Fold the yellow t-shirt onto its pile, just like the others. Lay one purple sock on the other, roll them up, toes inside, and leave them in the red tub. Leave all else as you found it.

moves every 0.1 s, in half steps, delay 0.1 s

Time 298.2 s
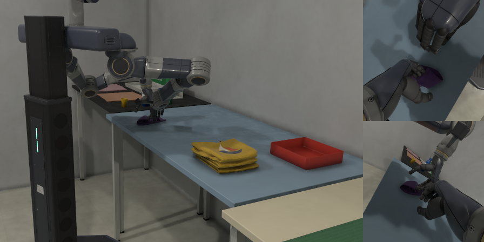C515 R467630748493591542486458589020t515530625i521564625m504565625r487565622l472567609e517557650 L451630773451587501413451501060t515491625i521416626m504416625r488415622l473413609e381596774

L475488499500508492500
L475490501500508492500
L473492501500508492500e468506503
L474494503499508490500
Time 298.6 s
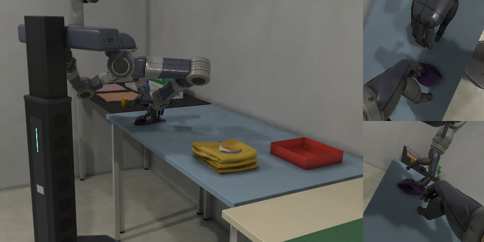C515 R467630748493591542486458589020t515530625i521564625m504565625r487565622l472567609e517557650 L446628773456590504410456507060t515491625i521416626m504416625r488415622l473413609e375598774

L474494503499506488500
L471496502496506487500
L469498500498506484500
L469498502498506484500
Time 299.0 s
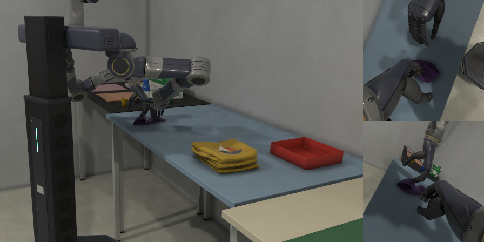C515 R467630749493591542486458589020t515530625i521564625m504565625r487565622l472567609e517557650 L440627774466594504407466512060t515491625i521416626m504416625r488415622l473413609e366602772

L471500502498504484500
L471502502498504484500
L472504504498504484500
L474504503496504487500
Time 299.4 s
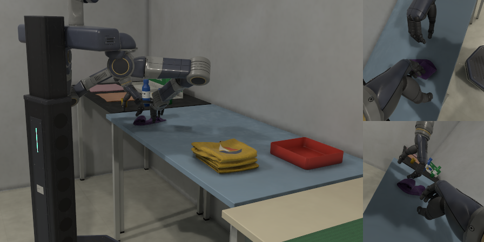C515 R467630749493591542486458589020t515530625i521564625m504565625r487565622l472567609e517557650 L434628775478598504404478516060t515491625i521416626m504416625r488415622l473413609e356608766

L474506503496504487500
L474508503498502486500
L476508503499502488500
L485504500498502492500
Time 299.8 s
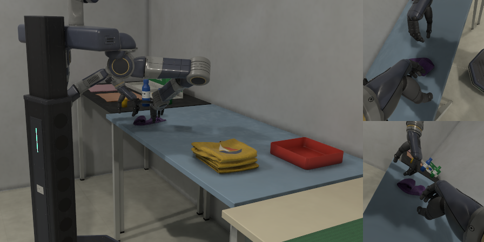C515 R467630749493591542486458589020t515530625i521564625m504565625r487565622l472567609e517557650 L429629776489599502402489519060t515491625i521416626m504416625r488415622l473413609e349613758

hold
hold
L515492496502494506500t500495500i500503500m500504500r500504500l500504500
L531484493503490512500t500488500i500511500m500512500r500512500l500511500
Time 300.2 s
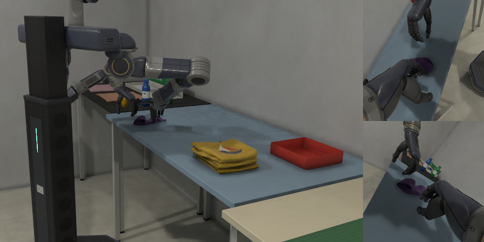C515 R467630749493591542486458589020t515530625i521564625m504565625r487565622l472567609e517557650 L429630776491600501402491519060t515491625i521416626m504416625r488415622l473413609e347615756

L538484494501488512500t500488500m500512500r500512500l500511500
L540488495501488512500t500495500i500507500m500503500r500505500l500505500
L540492495503488512500t501492499i500504499m500502500r500504500l500504500
L540494495503488510500t500499500i500503500m500503500
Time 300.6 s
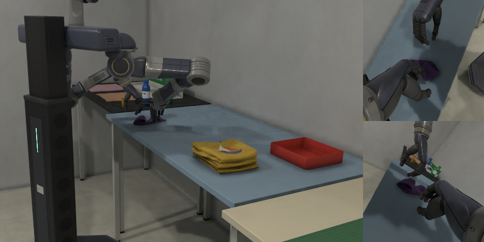C515 R467630749493591542486458590020t515530625i521564625m504565625r487565622l472567609e517557650 L437627775481598502402481510039t515480625i521426626m504425625r488426622l473424609e355610764

L543498496500488508500t500495499i500506499m500503499
L543502498501488510500t501487497i499510498m500505499
L543504498501488510500t499500500i499500500m500501500e544474523
L539504497500488508500t500503501i500497501
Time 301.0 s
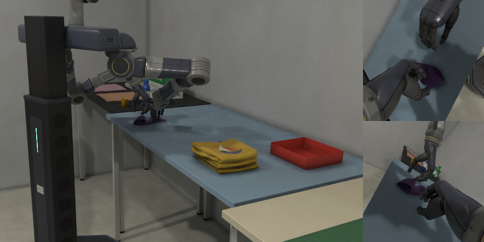C515 R467630749493591542486458589020t515530625i521564625m504565625r487565622l472567609e517557650 L447627774473596500404473500024t516471623i521434624m504430625r488429622l473427609e366605770

L526506497500492506500
L516508498501496504500
L508512500501496504500
L506514498t500501500
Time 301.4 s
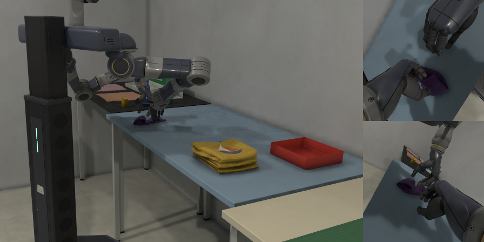C515 R467630749493591542486458589020t515530625i521564625m504565625r487565622l472567609e517557650 L453629774468595498405468495032t515476624i521430626m504430625r488429622l473427609e373601772

L504518499501500502500
L504522499501500502500
L501524498
L499524498
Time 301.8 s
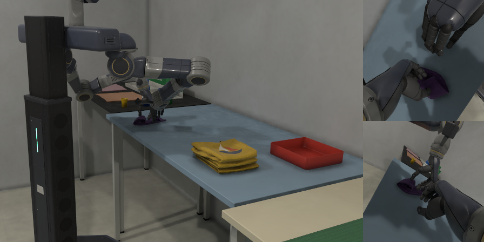C515 R467630749493591542486458589020t515530625i521564625m504565625r487565622l472567609e517557650 L454633774466594498406466494033t515477624i521430626m504430625r488429622l473427609e374601772

L498514499500498500500
L498504501
L500500500500500500500
hold
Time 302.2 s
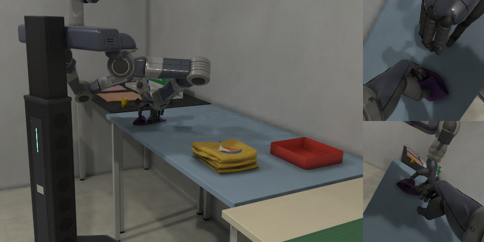C515 R467630748493591542486458589020t515530625i521564625m504565625r487565622l472567609e517557650 L454636774466594498406466493033t515477624i521430626m504430625r488429622l473427609e374603770

L498498499
hold
L498500499t500495500i500507500m500505500r500505500l500504500
L498502499
L496504499t500495500i500507499m500505500r500506500l500504500
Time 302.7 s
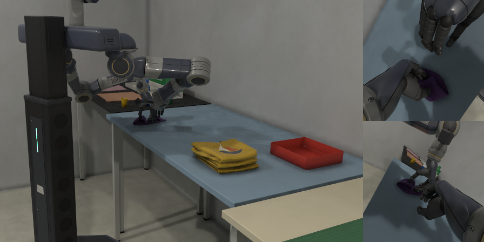C515 R467630748493591542486458589020t515530625i521564625m504565625r487565622l472567609e517557650 L454636774466594498406466494028t515475624i521433626m504432625r488431622l473429609e374603770

L494506500t500495500i500507499m500505500r500506500l500505500
Lt500496500i500506500m500505500r500506500l500505500
L496502499t500496500m500505500r500506500l500505500
L498502499t500495500i500505500m500505500r500506500l500506500
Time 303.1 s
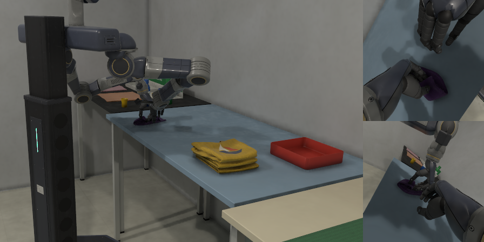C515 R467630749493591542486458589020t515530625i521564625m504565625r487565622l472567609e517557650 L453637774466594498406466494015t515470625i521441626m504438625r488438622l473435609e373603770

L498502499i500506500m500505500r500506500l500506500
L495502497t500495500i500506500m500505500r500506500l500506500
L491502498t500494500i500506500m500505500r500506500l500506500
Lt500494500i500507499m500505500r500506500l500506500
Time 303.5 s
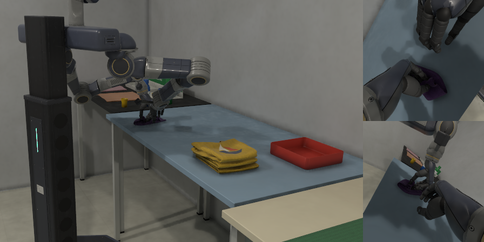C515 R467630748493591542486458589020t515530625i521564625m504565625r487565622l472567609e517557650 L453638774466594498406466494006t515466625i521446626m504444626r488446622l472442610e372604770

L496498499t500493499i500507498m500506500r500506500l500506500
Lt500494499m500506499r500505499l500506500
Lt500495498i499503499m500507499l500505500
Lt500490498i499504499m500503499
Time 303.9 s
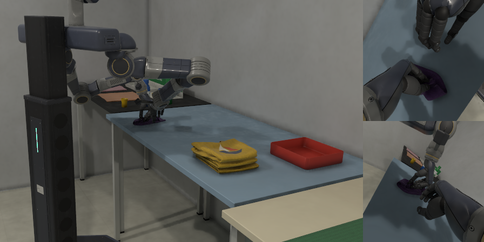C515 R467630748493591542486458589020t515530625i521564625m504565625r487565622l472567609e517557650 L452638774466594498406466494002t515467626i522451625m504448626r487452622l472449610e372604769

Lt501485496i499506498m500503498
Lt501480494i499509497m500503497
L498502501
L498504501
L500504500
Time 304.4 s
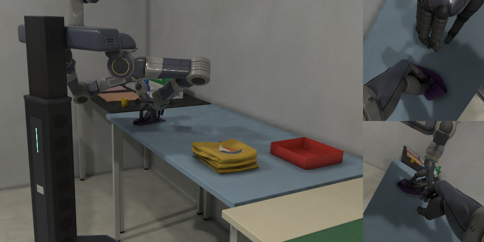C515 R467630748493591542486458589020t515530625i521564625m504565625r487565622l472567609e517557650 L452638774466594498406466494001t515465626i521449626m503448626r487453621l472451610e372604769

L502506501
L505504503
L507504504
L512504507
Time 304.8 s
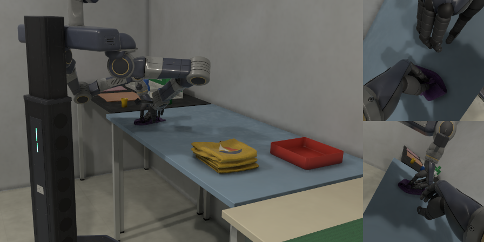C515 R467630748493591542486458589020t515530625i521564625m504565625r487565622l472567609e517557650 L453638774466594498406466493001t515465626i521450626m503448626r487453621l472451610e372604769

L517502510
L522504512
L527504513
L527502513
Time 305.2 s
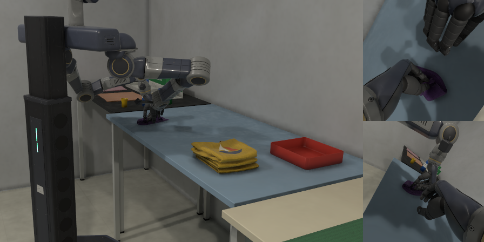C515 R467630748493591542486458589020t515530625i521564625m504565625r487565622l472567609e517557650 L458638777466594498406465494001t515465626i521450626m503448626r487453621l472451610e376602771

L525502514
L522504512
L519504509
L510502506
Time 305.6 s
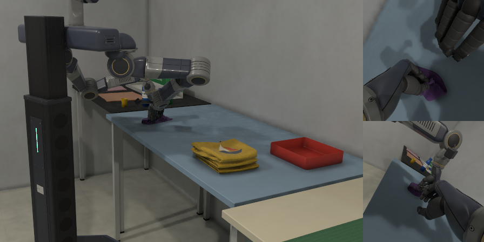C515 R467630748493591542486458589020t515530625i521564625m504565625r487565622l472567609e517557650 L463638780465594498406465494001t515465626i521450626m503448626r487453621l472451610e381599772

L502504501
L500504500
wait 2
L496498499499500498500
L493492498501502496500
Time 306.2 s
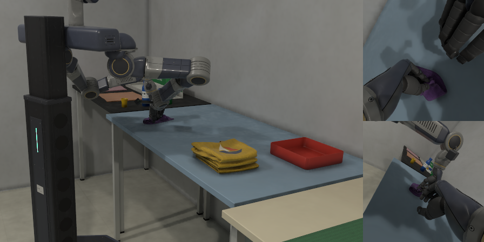C515 R467630748493591542486458589020t515530625i521564625m504565625r487565622l472567609e517557650 L464638780466594498406466494001t515465626i521450626m503448626r487453621l472451610e383598772

L489488497500502494500e483502505
L486482496500502492500
L484476496501502489500
L484474494501502487500
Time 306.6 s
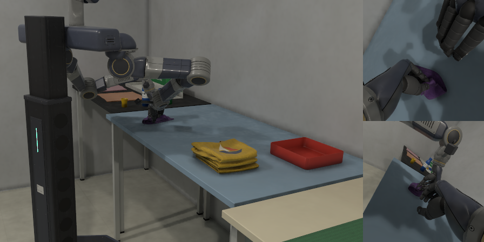C515 R467630749493591542486458589020t515530625i521564625m504565625r487565622l472567609e517557650 L463636780470595498405470495001t515464626i521449626m503448626r487453621l472451610e379599772

L481474497501502487500
L479474498500502485500
L477476498500502484500
L477482498500502485500
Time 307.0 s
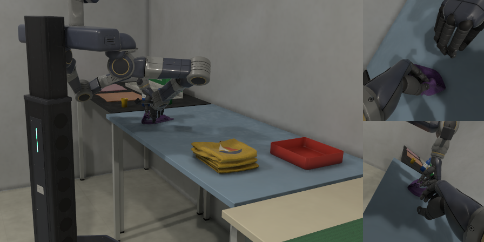C515 R467630748493591542486458589020t515530625i521564625m504565625r487565622l472567609e517557650 L459630780480598500402480496001t515464626i521449626m503448626r487453621l472451610e372602771

L475488501500502485500
L475494499500502485500
L475496499501502487500
L477496498499502490500
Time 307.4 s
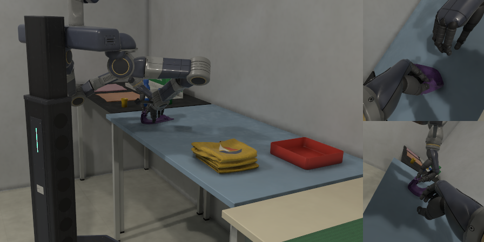C515 R467630749493591542486458589020t515530625i521564625m504565625r487565622l472567609e517557650 L454628780492600500400492497001t515464626i521449626m503448626r487453621l472451610e364607767

L481498499499502490500
L484498500500500492500
L489498499
hold
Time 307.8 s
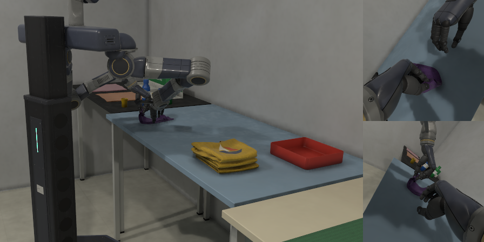C515 R467630749493591542486458589020t515530625i521564625m504565625r487565622l472567609e517557650 L450627780500600500400500498000t515464625i521449626m503448626r487453621l472451610e359611763

hold
L493502498501500498500
L487502497500502494500
L481504499500502492500
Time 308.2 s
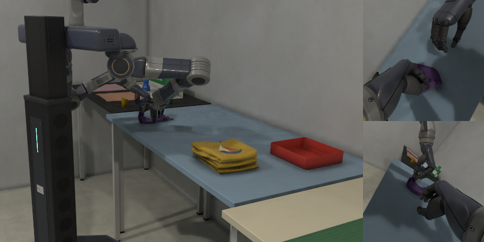C515 R467630749493591542486458589020t515530625i521564625m504565625r487565622l472567609e517557650 L450627780500600500400500498000t515464625i521449626m503448626r487453621l472451610e358612762

L477506500499502490500
L475508499501502489500
L475510499501500489500
L475512499501502487500
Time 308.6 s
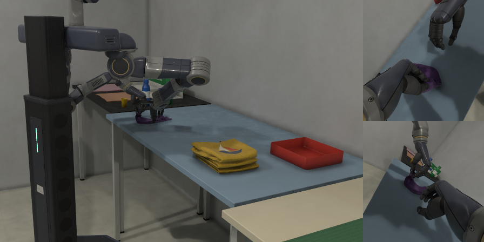C515 R467630749493591542486458589020t515530625i521564625m504565625r487565622l472567609e517557650 L445629780508600500400508500000t515464625i521449626m503448626r487453621l472451610e353616755

L473512499498502486500
L473514501499502488500
L477516500501502489500e488514456
L479518500501502489500e491512459
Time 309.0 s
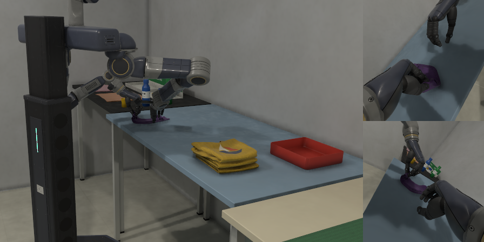C515 R467630749493591542486458589020t515530625i521564625m504565625r487565622l472567609e517557650 L440632780518598500402518501000t515464625i521449626m503448626r487453621l472451610e350621744

L481516499500500492500
L485514498498500494500
L489510499499502496500
L494506500
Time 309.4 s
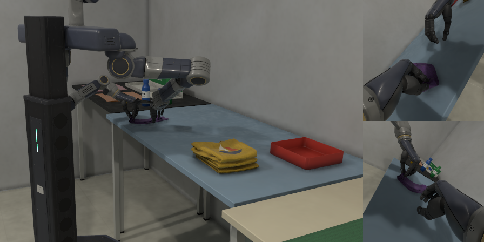C515 R467630749493591542486458589020t515530625i521564625m504565625r487565622l472567609e517557650 L437635780524597500403525502000t515464625i521449626m503448626r487453621l472451610e349624735

L498502499499500498500
hold
hold
L493500498501500502500t501484495
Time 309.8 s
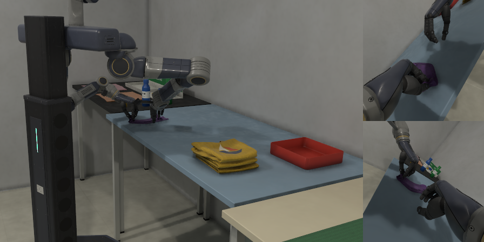C515 R467630749493591542486458589020t515530625i521564625m504565625r487565622l472567609e517557650 L436636780526597499403526502000t515464625i521449626m503448626r487453621l472451610e349624733

L491500498502500506500t501491497i500503499m501499499r499494501l499495500
L491498498502500506500t500504499i500490501m501489500r500487501l498484501
L491494498500500506500t500514499i500481500m501482500r499477501l499476500
L491492498500500506500t500516499i499481499m500484499r500483500l501482500
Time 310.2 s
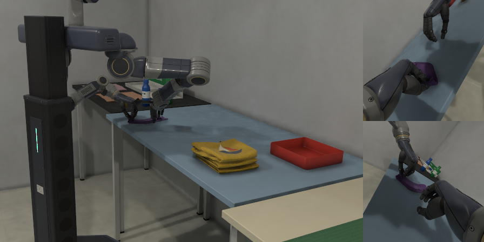C515 R467630749493591542486458589020t515530625i521564625m504565625r487565622l472567609e517557650 L435636780523597500403523502002t515463625i522447626m504444626r487448622l471446610e349624734

L491492498500500506500i499485499m500489500r501491499
L489490499500500506500t500505500i500494499m500496500r501494499l502495499
L489488499500500508500i500499500l501497499
L491486498500500508500
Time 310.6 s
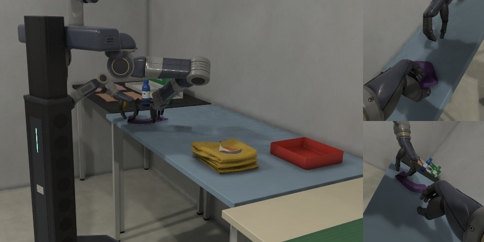C515 R467630749493591542486458589020t515530625i521564625m504565625r487565622l472567609e517557650 L433635780518598499402518502036t515478624i521427625m504428625r488431621l472428610e348623737

L489484499500500508500
L491482498501500510500
L496482499501500510500
L498488499
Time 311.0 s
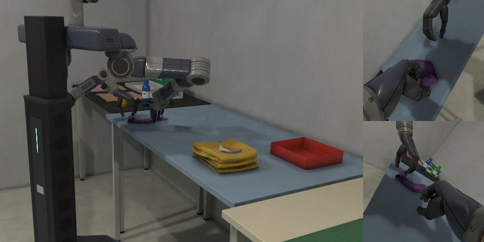C515 R467630749493591542486458589020t515530625i521564625m504565625r487565622l472567609e517557650 L430631780511599500401511502036t515479624i521428626m504428625r488427621l472426609e347621742

hold
hold
hold
L513500496501500502500
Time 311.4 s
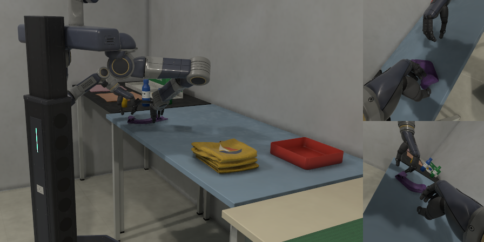C515 R467630749493591542486458589020t515530625i521564625m504565625r487565622l472567609e517557650 L430630780509600500400509502036t515479624i521428626m504428625r488427621l472426609e347620744

L527502492501498504500
L529504492500498506500
L524506491500498506500
L519508493502498506500
